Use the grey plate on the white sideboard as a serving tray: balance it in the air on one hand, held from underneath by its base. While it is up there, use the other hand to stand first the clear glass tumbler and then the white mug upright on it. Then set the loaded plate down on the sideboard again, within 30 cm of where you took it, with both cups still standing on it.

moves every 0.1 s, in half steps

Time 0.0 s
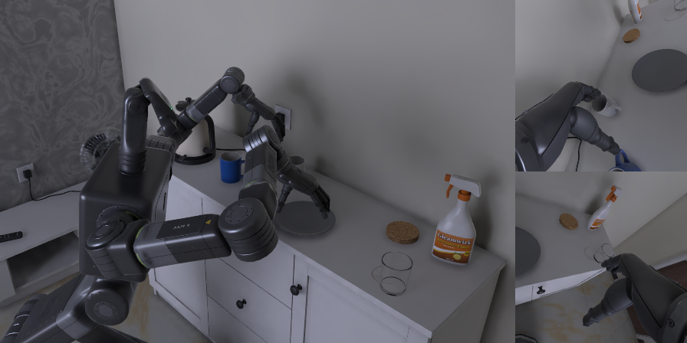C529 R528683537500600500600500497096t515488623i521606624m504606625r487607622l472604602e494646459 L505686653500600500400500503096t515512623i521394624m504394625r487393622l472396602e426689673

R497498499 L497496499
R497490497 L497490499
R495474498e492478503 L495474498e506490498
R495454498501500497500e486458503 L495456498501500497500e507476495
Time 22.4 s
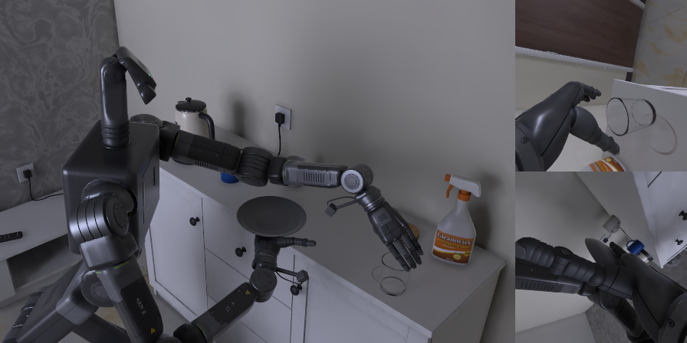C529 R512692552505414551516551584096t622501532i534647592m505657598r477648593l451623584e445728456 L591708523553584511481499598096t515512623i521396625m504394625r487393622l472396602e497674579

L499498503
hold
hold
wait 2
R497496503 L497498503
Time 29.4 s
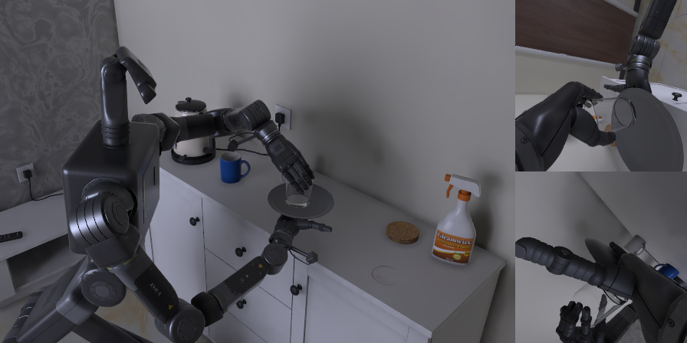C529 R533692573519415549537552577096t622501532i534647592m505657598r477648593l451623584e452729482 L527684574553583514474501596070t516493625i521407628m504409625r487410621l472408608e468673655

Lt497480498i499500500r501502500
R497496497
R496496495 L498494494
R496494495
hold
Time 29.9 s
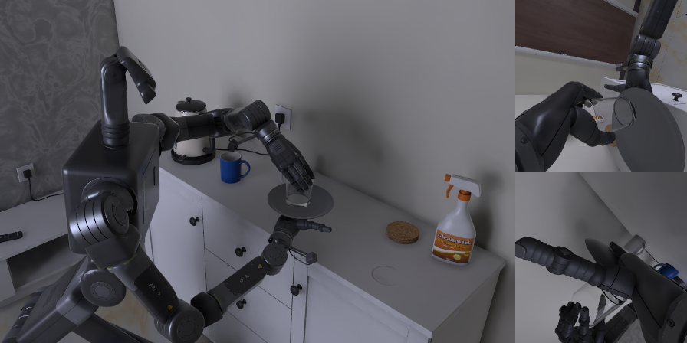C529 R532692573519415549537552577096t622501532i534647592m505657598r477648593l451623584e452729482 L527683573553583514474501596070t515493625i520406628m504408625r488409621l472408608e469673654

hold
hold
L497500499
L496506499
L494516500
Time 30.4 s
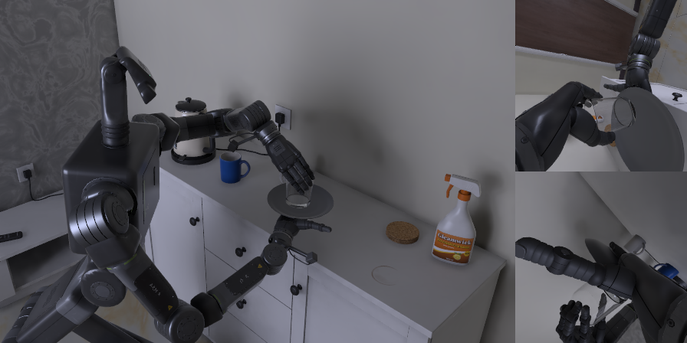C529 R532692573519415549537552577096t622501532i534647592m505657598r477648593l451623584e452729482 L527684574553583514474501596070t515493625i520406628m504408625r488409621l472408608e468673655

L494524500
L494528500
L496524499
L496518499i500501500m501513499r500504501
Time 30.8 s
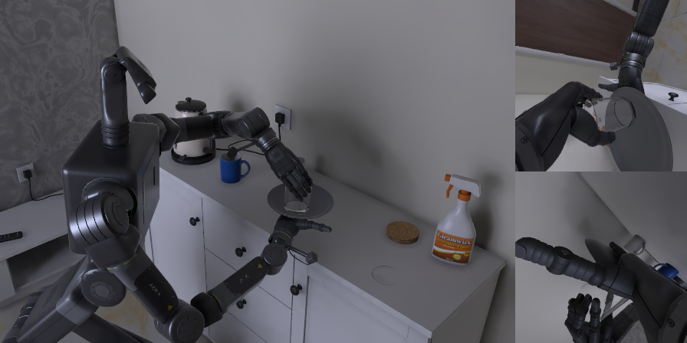C529 R532692573519415549537552577096t622501532i534647592m505657598r477648593l451623584e452729482 L527690574554583514474501596070t515492625i520406628m504408625r488409621l472408608e466676656

L496514499
L497510499
L497506499
Lt500481499r500503500
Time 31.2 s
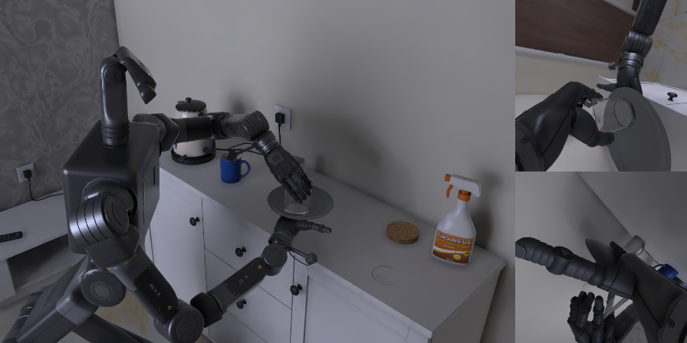C529 R532693573519415549538553576096t622501532i534648591m505657598r477648593l451624582e452729482 L526692574554583514474501596071t513493624i521406628m504408625r487409622l472408608e465677656

hold
Lt502481499
hold
hold
L497496497500500500500
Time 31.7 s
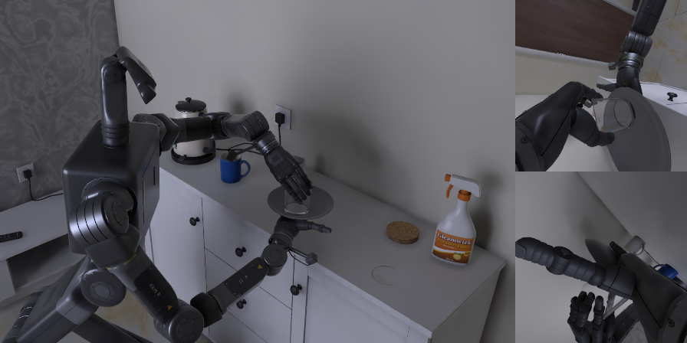C529 R532693573519415549538553576096t622501532i534648591m505657597r477648593l451624582e452729482 L526692574554583514474501596071t514493624i521406628m504408625r487409622l472408608e465677656

hold
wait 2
L497502499t502482499i499500500m501511499
Lt501492500m500505500r500501500
Lt500501500i500499500m500500501r500499500
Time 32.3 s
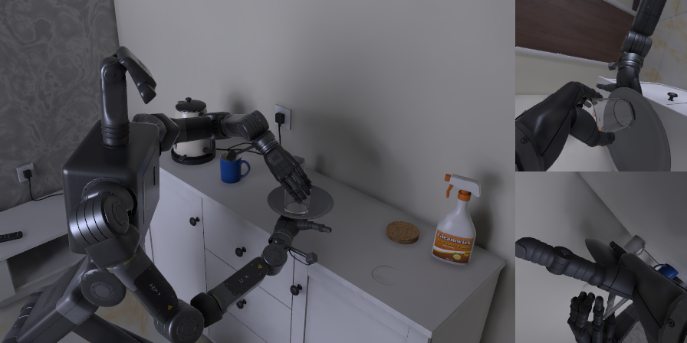C529 R532692573519415549538552576096t622501532i534648591m505657597r477648593l451624582e452729482 L526692574554583514474501596071t514493624i520406628m504408626r487409622l472408608e465677656

Lm500499500r500499500l500499500
L499500498t500502500i500499500m500499500r500498500l500498499
Lt500502500m500498500r500498500l500497499
Lt500504500m500497500r500496500l500496498
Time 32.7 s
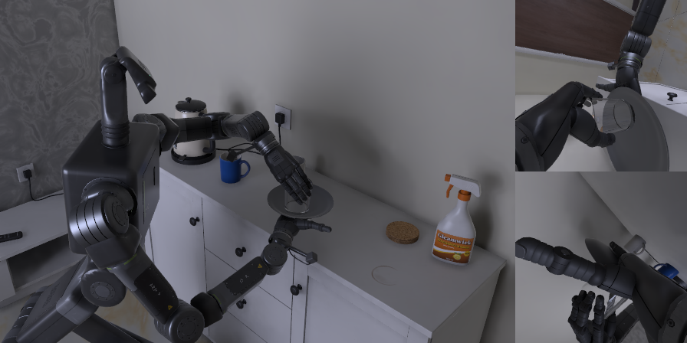C529 R532692573519415549537552577096t622501532i534648591m505657598r477648593l451623583e452729482 L526692574554583514474501596076t514496624i521405627m504405626r487406622l473407608e465677656

Lt500513500i500494499m500490500r500491500l500490495
Lt501515499i500491498m500489500r500488500l500492496
Lt501511498i500489496
Li500493498l499494497
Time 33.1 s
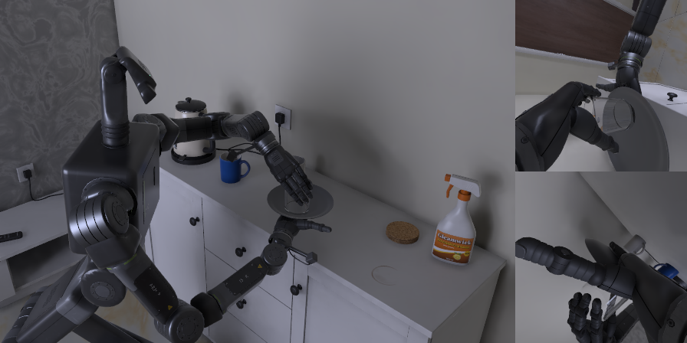C529 R532692573519415549537552577096t622501532i534647591m505657598r477648593l451623583e452729482 L526692574554583514474501596096t515511623i521395624m504394626r487394622l473400605e465677656

Li500498499m500499499l499495497
hold
hold
hold
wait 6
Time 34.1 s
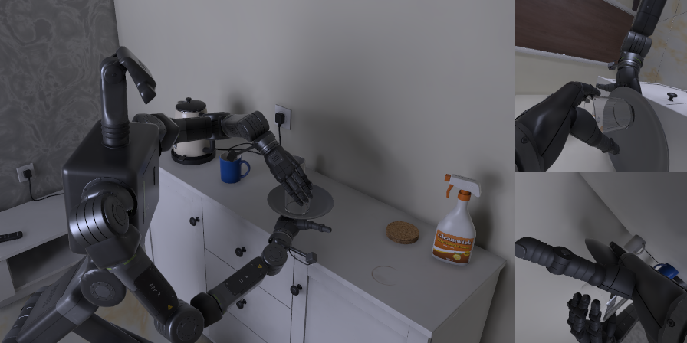C529 R532692573519415549537552577096t622501532i534647591m505657598r477648593l451623583e452729482 L526692574554583514474501596096t515512623i521395624m504394625r487394622l473399604e465677656

hold
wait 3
L497492499
L498486501
L498466501
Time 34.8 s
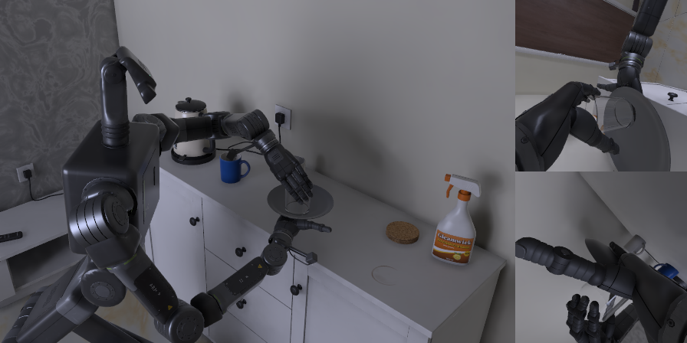C529 R532692573519415549537552577096t622501532i534647591m505657598r477648593l451623583e452729482 L526690574554583514474501597096t515512623i521395624m504394625r487394622l473399604e465676656

L498446501503498501500
L499438509501494502500
L501446525500490500500
R499494498 L504468554498482501500
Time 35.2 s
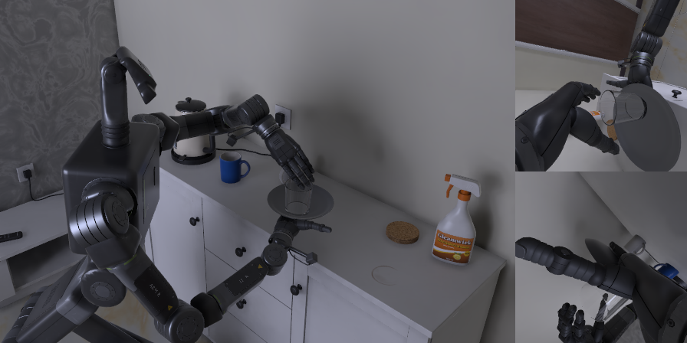C529 R532692573519415549537552577096t622501532i534647591m505657598r477648593l451623583e452729482 L527679578553583517469501595096t515512623i521395624m504394625r487394622l473399604e467671656

R497492499500498500500 L506488583499474503500
L508502599499468503500
R499492498502498499500 L509506603499464503500
R499492498502498499500 L509508603499464503500
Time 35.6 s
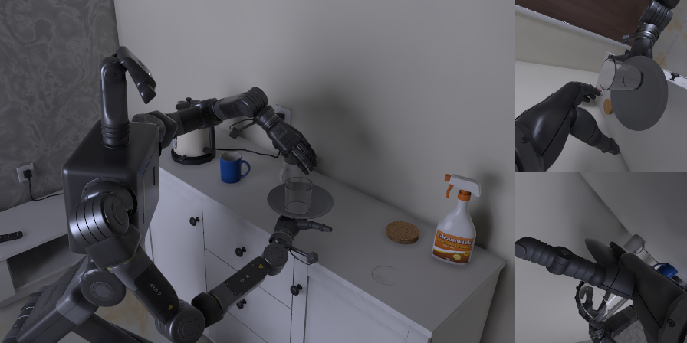C529 R532692573518415549536552577096t622501532i534647591m505657598r477648593l451623583e453729481 L529680599546585527448501585096t515512623i521395624m504394625r487394622l473398604e456669664

R501492497502498499500 L510508607499464503500
R499492498502498499500 L510512605499464503500
R499492498502498499500 L508516601499464503500
R499492498500498500500 L508528599499466503500
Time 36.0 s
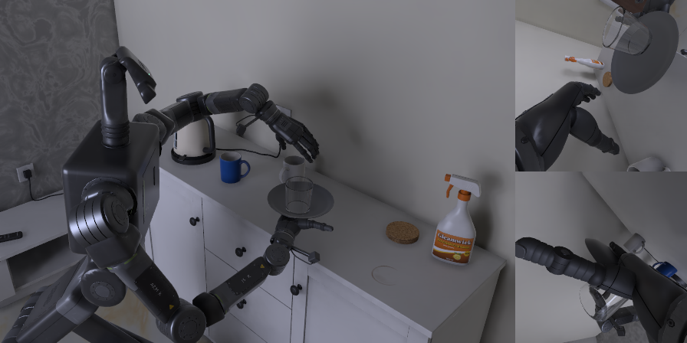C529 R533691573517414549535552578096t622501532i534647591m505657598r477648593l451623583e453728481 L531684621536586536428501569096t515512623i521395624m504394625r487394622l473398604e444665670

R499494498 L506538595499468503500
L505548596499466503500
L505550596499466503500
R497494499502498499500 L504550594498468501500
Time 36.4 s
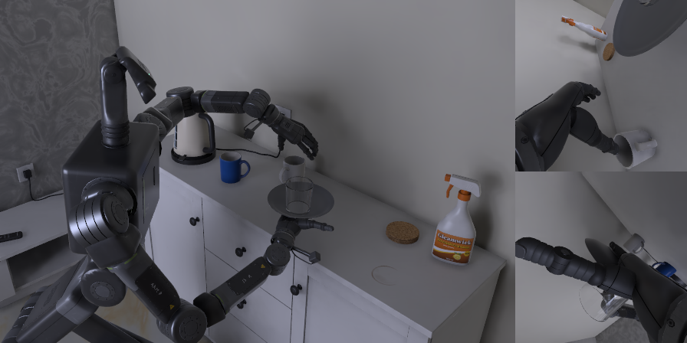C529 R533691573517415549535552578096t622501532i534647591m505657598r477648593l451623583e454728481 L532694642525587542414500551096t515512623i521395624m504394625r487394622l473398604e434662672

L505550592498468501500
L505550592499468503500
L506548587501468502500
L502538571500474500500
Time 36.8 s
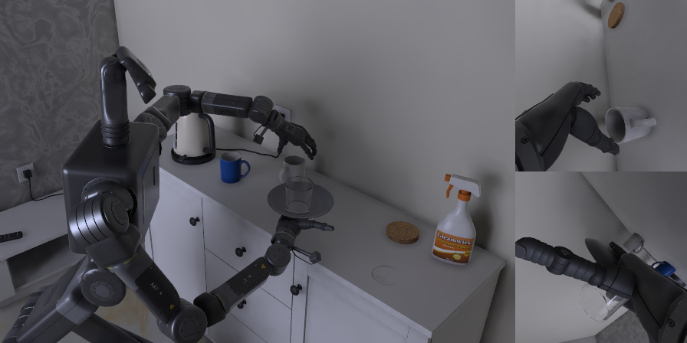C529 R533691573517415549535552578096t622501532i534647591m505657598r477648593l451623583e454728481 L533705661514588545405499530096t515512623i521395624m504394625r487394622l473398603e430661673

L500524547500484500500
L500510523500492500500
hold
hold
hold
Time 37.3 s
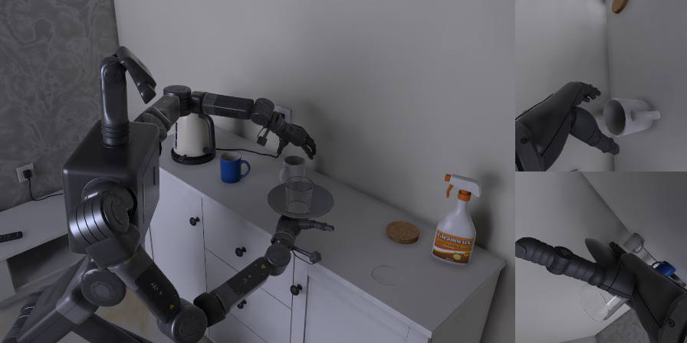C529 R533691572517415549535552578096t622501532i534647591m505657598r477648593l451623583e454728481 L533707665511588546403500525096t515512623i521395624m504394625r487394622l473398603e430661673

hold
hold
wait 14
L497504499
L497514499
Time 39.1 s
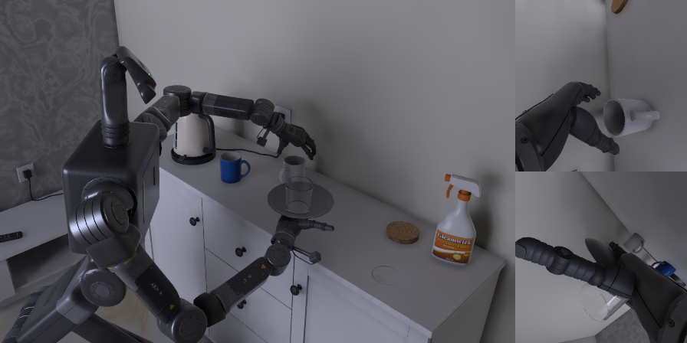C529 R533691573517415549535552578096t622501532i534647591m505657598r477648593l451623583e454728481 L533708665511588546403500525096t515512623i521395624m504394625r487394622l472397603e430661673

L497528499
L497540497
L497548497
L497546497
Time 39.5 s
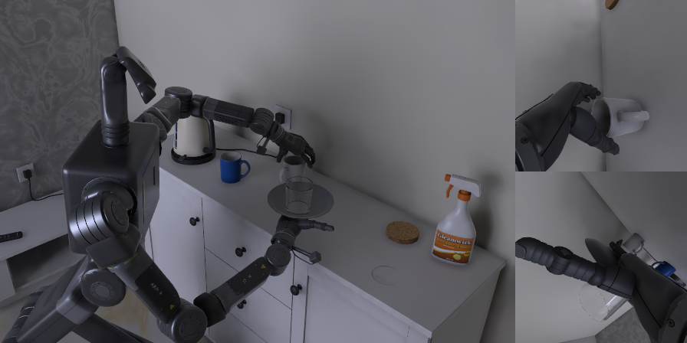C529 R533691573517415549535552578096t622501532i534647591m505657598r477648593l451623583e454728481 L533717665511588546403499525096t515512623i521395624m504394625r487394622l472397603e430662673

L497534497
L497520497501500497500
L497508499
L497500499
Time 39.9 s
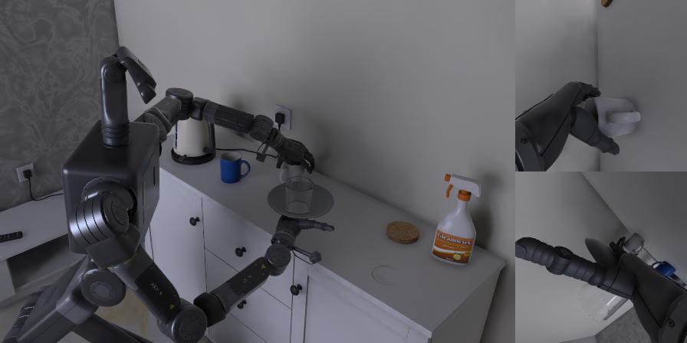C529 R533691573517415549535552578096t622501532i534647591m505657598r477648593l451623583e454728481 L533722665512588546403500525096t515512623i521395624m504394625r487394622l472397603e431663673

hold
hold
Lt500491501i500509501m500505500r500503500l500503502
Lt500490501i500510501m500506500r500504500l500504502
Lt500491501i500508501m500506500r500504500l500504502
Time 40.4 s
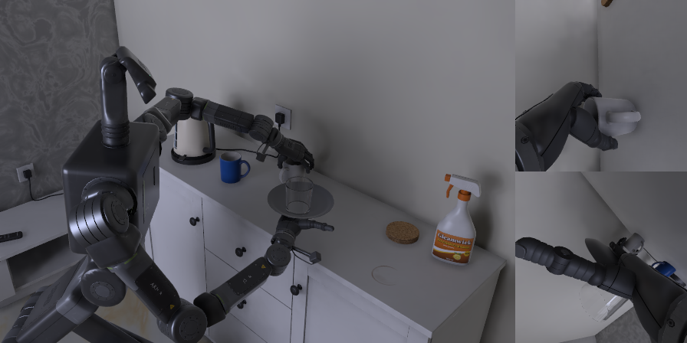C529 R533691573517415549535552578096t622501532i534647591m505657598r477648593l451623583e454728481 L533722665512588546403500525087t515503624i521404625m504399625r487397622l473402605e431663673

Lt500493500i500507500m500506500r500504500l500505502
Lt500494500i500507500m500506500r500504500l500505502
Lt500494500i500506500m500506500r500504500l499505502
Lt500500501i500502500m500506500r500504500l499506501
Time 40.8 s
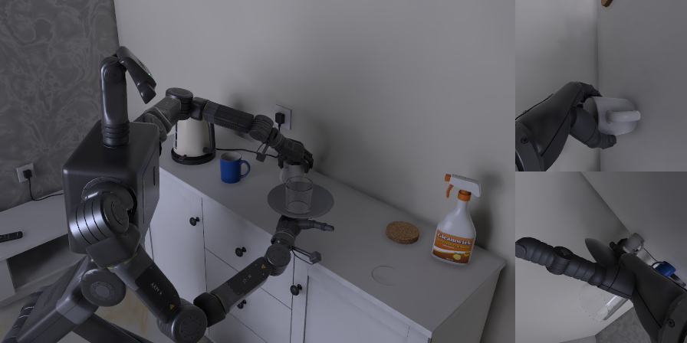C529 R533691573517415549535552578096t622501532i534647591m505657598r477648593l451623583e454728481 L533722665512588546403500525076t515498624i521410625m504406625r487402622l473411609e431663673

Lm500505500r500504500l499504500
Lm500505500r500504500
Lt500501500m500505501r500504500
Lt500496500i500505500m500501500r500507500l499497498
Lt500486501i500509501m500502500r500509500
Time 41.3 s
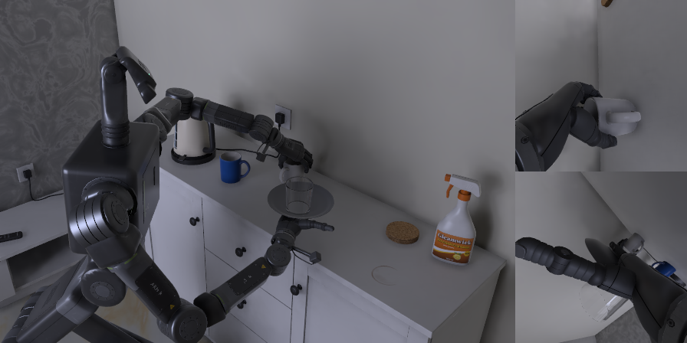C529 R533691573517415549535552578096t622501532i534647591m505657598r477648593l451623583e454728481 L533722665512588546403500525075t515500625i521411625m504411625r487409622l473417611e431663673

Lt501477500i500512500m500504499l499496498
Li500512500m500505500
Lt501479500i500513500m500506500r500502500l499497498
Lr500503500l500497498
Ll500497498
Ll499497498
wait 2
L499490496
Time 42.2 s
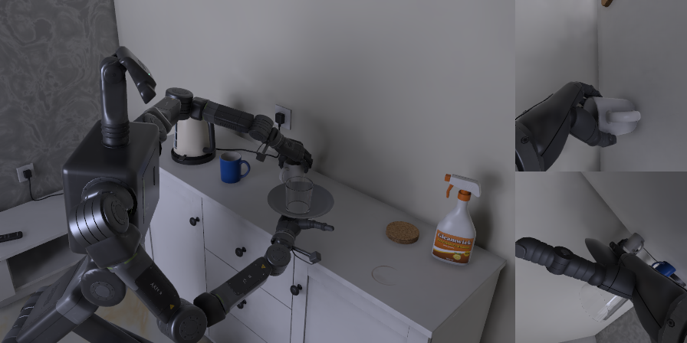C529 R533691573517415549535552578096t622501532i534647591m505657598r477648593l451623583e454728481 L533721665512588546403500525072t515498625i521412625m504411625r487415622l473418611e431663673

L499480496
L499460492500500500500
L500438483500502500500
R497494499 L502424459500506500500
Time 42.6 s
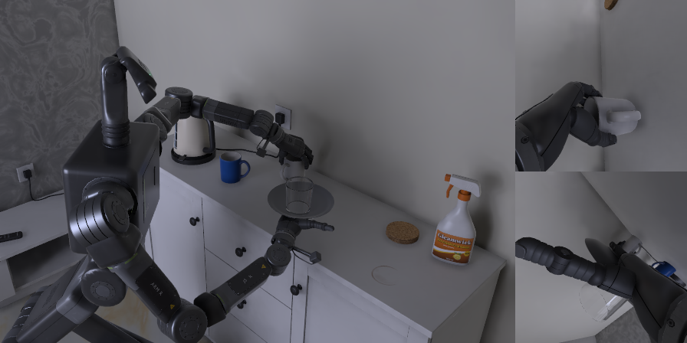C529 R533691573517415549535552578096t622501532i534647591m505657598r477648593l451623583e454728481 L533715664512588546403500526072t516498625i521411625m504411625r487415622l473418611e431662673

L502424435500510500500
L503426420500514500500t499479499m501506499l499497498e524504496
L503428414500516500500e531506493
L504428411500516500500
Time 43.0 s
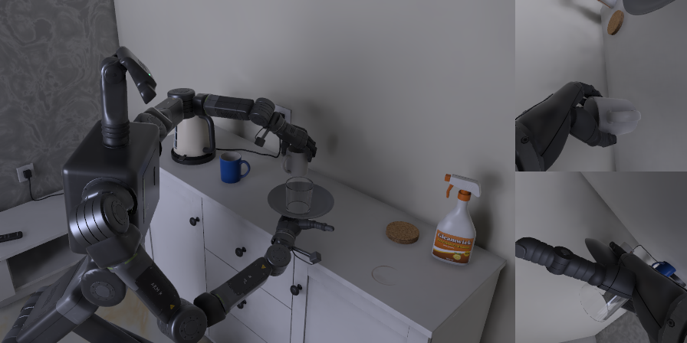C529 R533692573517415549535552578096t622501532i534647591m505657598r477648593l451623583e454728481 L534701649516588545406500534071t516497625i521411625m504411625r487415622l473418611e435663672

L502430410500516500500
L504432409500516500500
L504434409500516500500
L503448408500518500500
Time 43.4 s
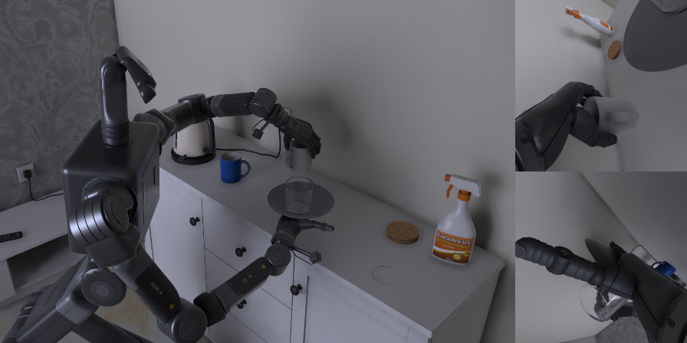C529 R533692573517415549535552578096t622501532i534647591m505657598r477648593l451623583e454728481 L536688631521588542410500545071t516497625i522411625m504411625r487415622l473418611e446667668

L500464404500518500500
L500480400500520500500
L500488398500520500500e560510466
L501490402500520500500e554508468
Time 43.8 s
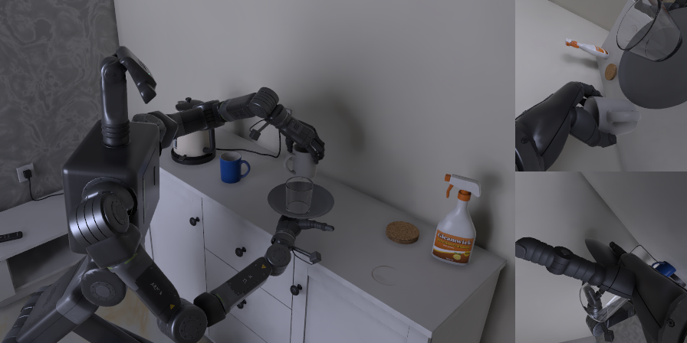C529 R533692573517415549535552578096t622501532i534647591m505657598r477648593l451623583e454728481 L537683611527588539417500556071t515497625i522411625m504411625r487415622l473418611e459670662

L500492404500520500500
L498492422500516500500
L496494448500512500500
L496494472
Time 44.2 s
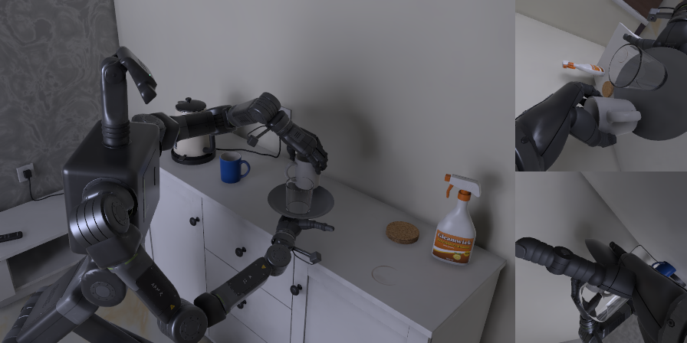C529 R533692572517415549535552578096t622501532i534647591m505657598r477648593l451623583e454728481 L537683596531588536425499566071t516497625i522411625m504411625r487415622l473418611e468671655

hold
L499496496
Li499513500r501503499l499497498
hold
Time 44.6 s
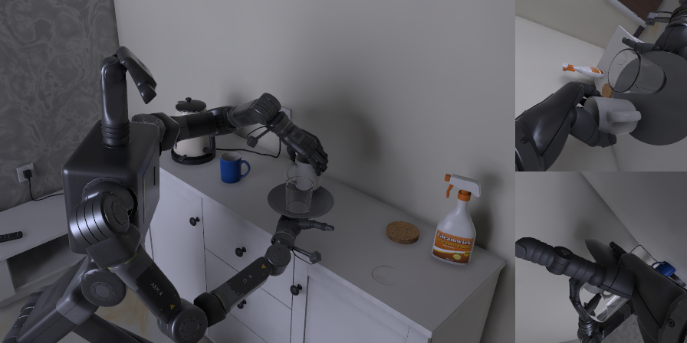C529 R533692573517415549535552578096t622501532i534647591m505657598r477648593l451623583e454728481 L537683595531588536425500566071t516497625i521411625m504411625r487416622l473418611e469671654

L497496497
L495498493
L492504490
L491512486
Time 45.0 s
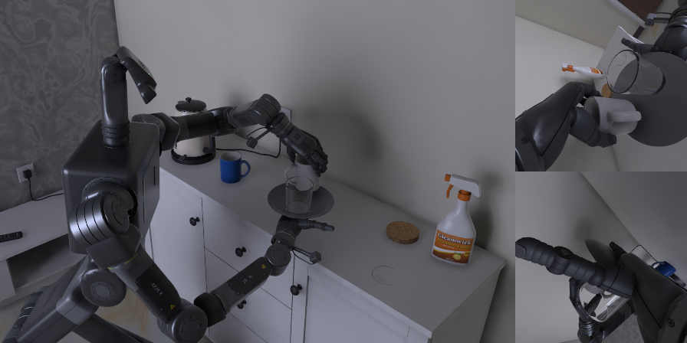C529 R533692573517415549535552578096t622501532i534647591m505657598r477648593l451623583e454728481 L537684594531588536425500566071t515497625i521412625m504411625r488416621l473418611e469672654

L490518483
L491520480
L492518484
L493514487
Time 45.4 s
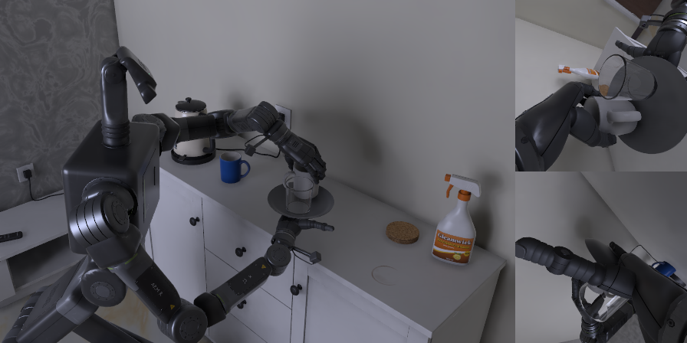C529 R533692573517415549535552578096t622501532i534647591m505657598r477648593l451623583e454728481 L536688591531588536425500566071t515497625i521412625m504411625r488416621l473418611e470674653

L495512493
L496506495
hold
hold
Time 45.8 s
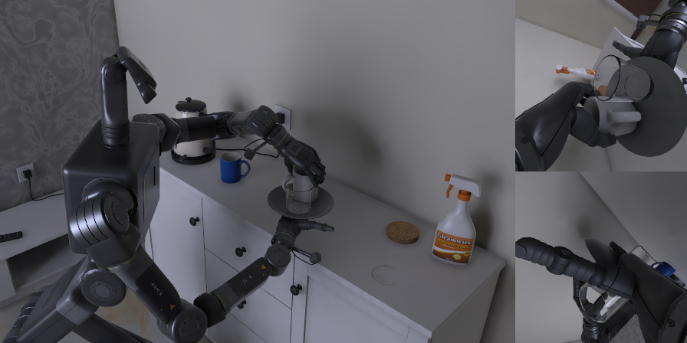C529 R533692573517415550535552578096t622501532i534648591m505657598r477648593l451624583e454728481 L535690590531588536425500566071t515497625i521412625m504411625r488416621l473418611e469675653

L497500499t499481500i499512500m500505500
Lt500491500i499505500m500502500r500501500l500497499
Lt501500500i500499500m500499500r500499500l500499500
Lt500501500
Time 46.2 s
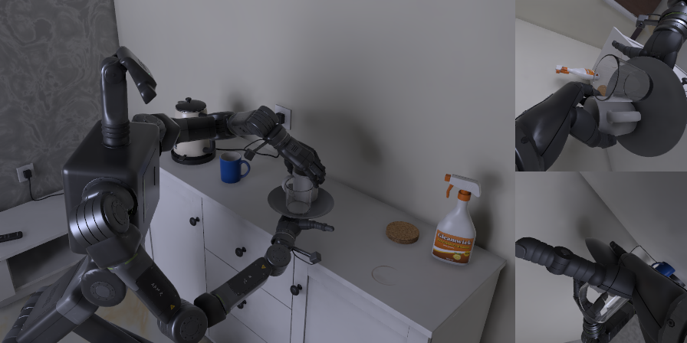C529 R533692573517415550535552578096t622501532i534648590m505657597r477648593l451624582e454728481 L535691590531588536425500566074t515499624i521410625m504410625r488415621l473418611e469675653

Lt500501500i500498500m500498500r500498500l499497499
Lt500502500i500498500m500498500r500497500
Lt500503500i500496500m500496500r500496500l500496499
Lt500509499i500490500m500490500r500488500l499486496
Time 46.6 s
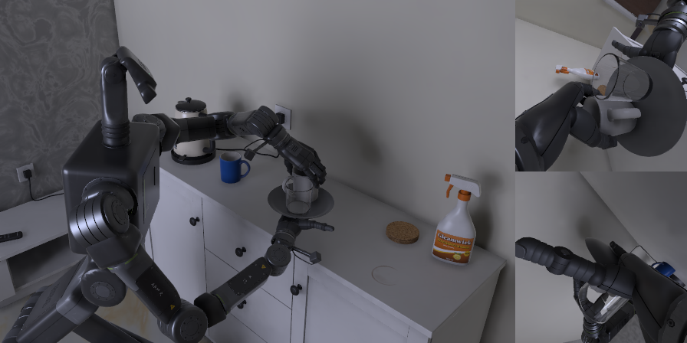C529 R533692573517415550535552578096t622501532i534648590m505657597r477648593l451624582e454728481 L535691590531588536425500566081t515502624i521406626m504406625r488411621l473416611e469675653

Lt500510499i500487499m500486500r500481500l499483494
Lt500508499r500485500l500488495
Li500496499m500495500l500490495
hold
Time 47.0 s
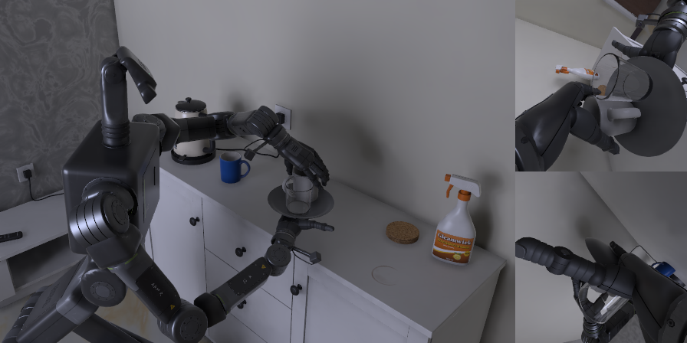C529 R533692573517415550535552578096t622501532i534648590m505657597r477648593l451624582e454728481 L535691590531588536425500566096t515512623i521394624m504394625r487393622l473401605e469675653

Ll499494497
Ll499496498
hold
hold
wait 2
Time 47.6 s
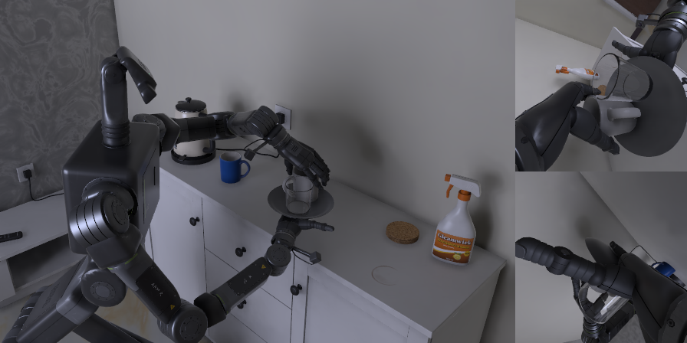C529 R533692573517415550535552578096t622501532i534648590m505657597r477648593l451624582e454728481 L535691590531588536425500566096t515512623i521394624m504394625r487393622l472396602e469675653

hold
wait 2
L497490497
L497478497
L497458497
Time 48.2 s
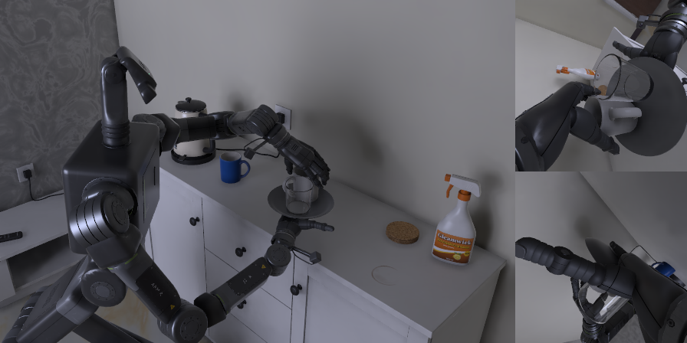C529 R533692573517415550535552578096t622501532i534648590m505657597r477648593l451624582e454728481 L535689590531588536425500566096t515512623i521394624m504394625r487393622l472396602e470675653

L497440497
R499494490503496501500 L489438487500502500500
R499496479503492501500 L479450471500506500500
R500502464502488499500 L463474445500510500500
